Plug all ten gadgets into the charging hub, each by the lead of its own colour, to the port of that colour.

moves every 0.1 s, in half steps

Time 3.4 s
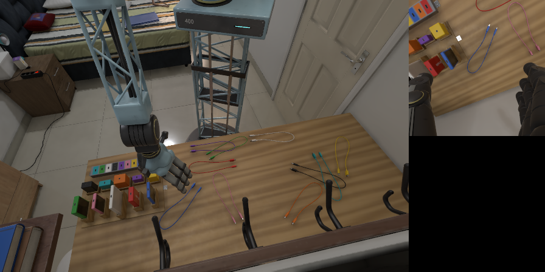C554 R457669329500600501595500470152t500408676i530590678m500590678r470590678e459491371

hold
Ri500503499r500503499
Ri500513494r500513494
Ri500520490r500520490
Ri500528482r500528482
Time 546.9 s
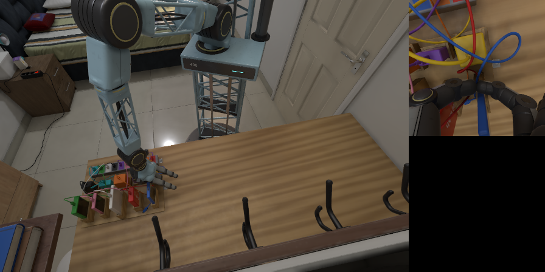C554 R425730348501600500600499494000t500489659i530623659m500507661r470622659e445549373

Rt500521484i500492506m500467473r500492507
Ri500491507m500468474r500492506
Ri500494505r500492506
Ri500497502r500492506
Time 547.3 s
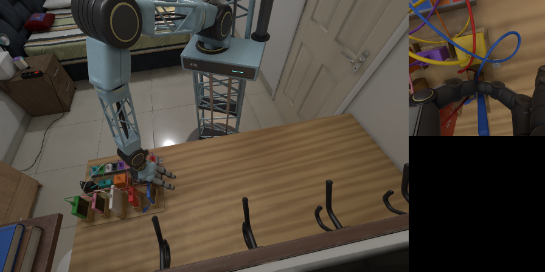C554 R425730348501600500600499494000t500489658i530610669m500507661r470613667e445549373

Rr500493505
Rt500516488i500502498m500475480r500498502
Rt500504495i500509493m500491492r500507495
R501504504t500494499i500514489m500507498r500513490
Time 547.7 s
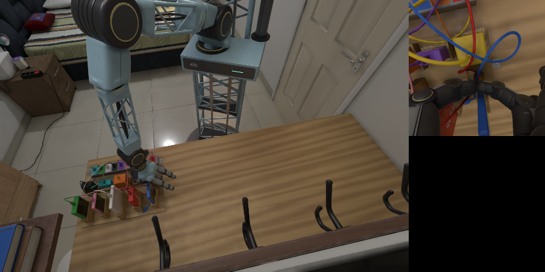C554 R425730348501600500600500494000t500488658i530614666m500507660r470613667e445549373

R501506507t500492500i500513490m500511499r500512490
R499506506t500492500i500509493m500511500r500509492
R500502503r500505496
Rt500498500m500502501r500505496
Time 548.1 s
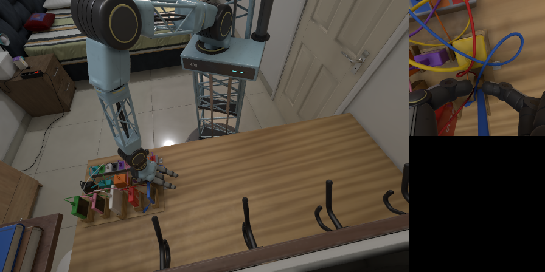C554 R425731349501600500600499494015t500480658i530624658m500518660r470621661e444550373

Rr500505496
Rr500503497
Rm500499500
Rt500501500m500499500
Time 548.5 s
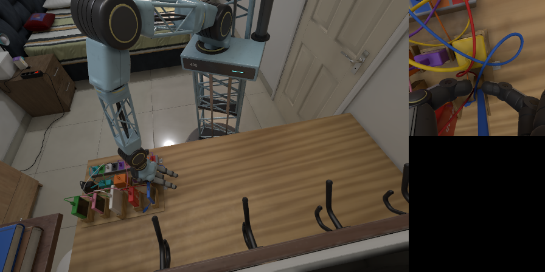C554 R425731349501600500600499494014t500480658i530623658m500517660r470624657e444550373

Rt500505500m500495500
Rm500495500
Rm500495500
Rt500504500m500495500
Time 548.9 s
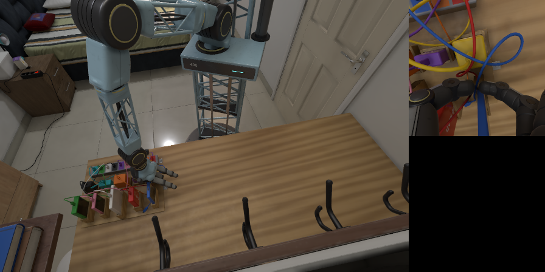C554 R425731349501600500600499494004t500485658i530623658m500512660r470625657e444550373

Rm500495500
Rt500504500m500495500
Rt500504500m500494500
Rt500505500m500494499
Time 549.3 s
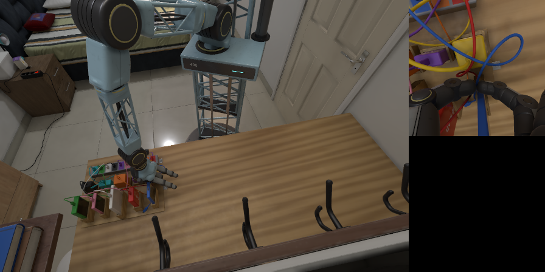C554 R425731349501600500600499494000t500487659i530623658m500509662r470625657e444550373

Rt500502498m500496497
Rt500511493i500499501m500483489r500495504
Rt500518487i500495504m500472479r500493506
Rt500521485i500491507m500468474r500493506
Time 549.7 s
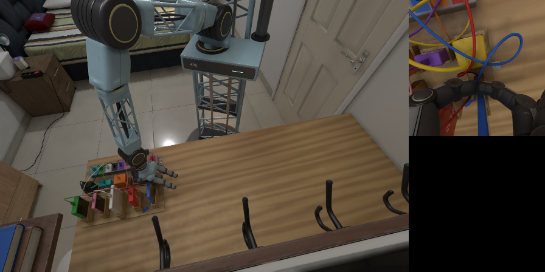C554 R425731349501600500600499494000t500489657i530620661m500506659r470620661e444550373

Ri500491507m500470476r500492506
Rt500519487i500492506r500492506
Ri500492505r500492506
Ri500492505r500492505
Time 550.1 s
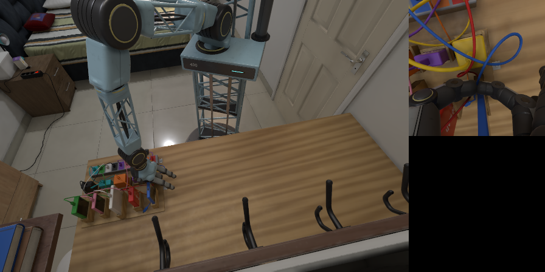C554 R425731349501600500600499494000t500490657i530610669m500506659r470611668e444550373

Ri500492505r500492505
Ri500492505r500492505
Ri500492504r500492505
Rr500493504
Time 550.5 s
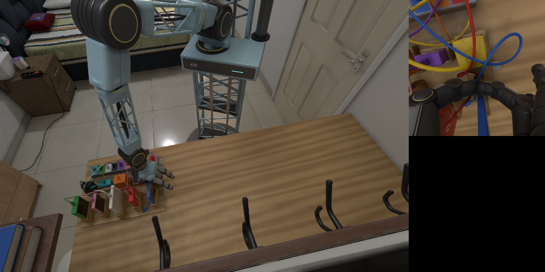C554 R425731349501600500600499494000t500490657i530600674m500506659r470602674e444550373

Ri500496502
R500492500i500496502
R500478500i500496502r500498501
R500460503i500497501
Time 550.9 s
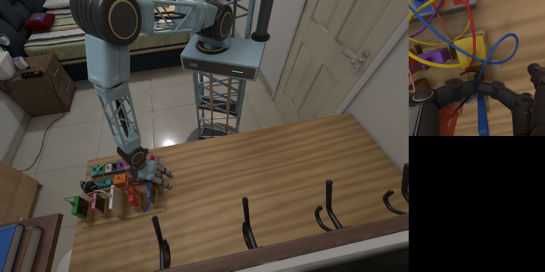C554 R425728349500600500600500494000t500490657i530596676m500506659r470598675e445548374

R499444506
R497426510e527436519
R497414512e532426526
R500410513e529424534
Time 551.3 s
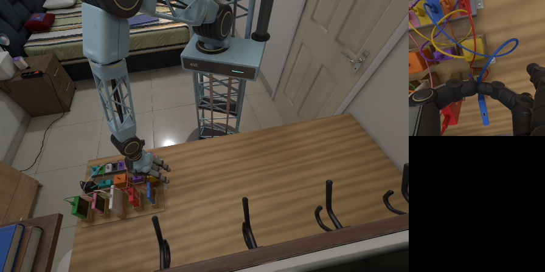C554 R425711351500600500600500494000t500490657i530595676m500506659r470597676e449534379

R497410515e528426539
R497416515503500500500e527432538
R497428512e524444534
R498454507e516466521
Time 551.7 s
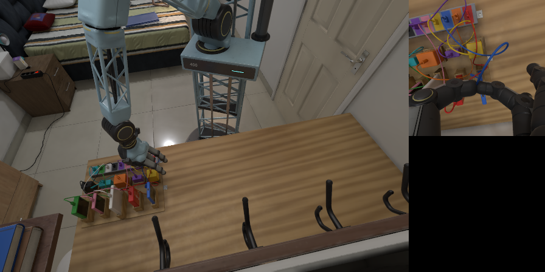C554 R424694354500600500600500494000t500490657i530595676m500506659r470597676e454519387

Re506488508
hold
hold
hold
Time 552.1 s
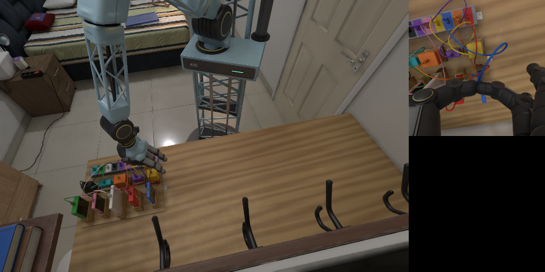C554 R424693354500600501600500494000t500490657i530595676m500506659r470597676e455518389

hold
R500500500
R500498500
R501472507
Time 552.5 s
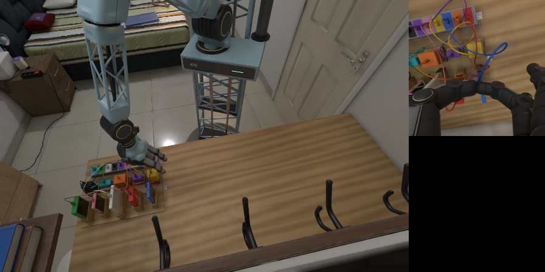C554 R424693354500600501600500494000t500490657i530595676m500506659r470597676e455518389

R502440516
R513432523500496500500
R525446529500490500500
R544470527500482500500
